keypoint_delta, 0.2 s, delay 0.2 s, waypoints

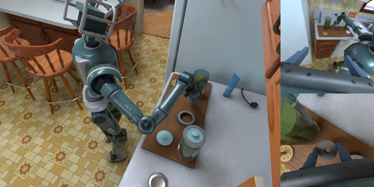R 308 775 653, 40 90 17, 39 0 -92, 55. L -170 458 1182, 61 55 -56, -67 -1 -74, 110. Base. Camera 862, 0 75 66, 100 1 0

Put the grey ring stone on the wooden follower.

R428490551521500478487500478 L499500500 B500500500
